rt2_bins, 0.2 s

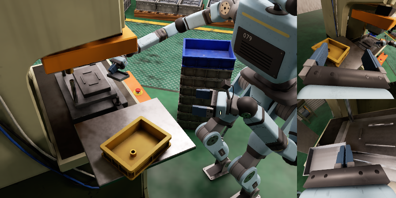R 662 -587 949, 86 35 -37, 31 -94 -16, 2. L 621 178 1255, 71 -70 -7, -70 -71 -6, 94. Camera 1164 782 1940, -37 -67 -65, -87 49 0

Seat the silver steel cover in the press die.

0 129 90 123 132 131 104 255 128 128 128 128 128 128 0
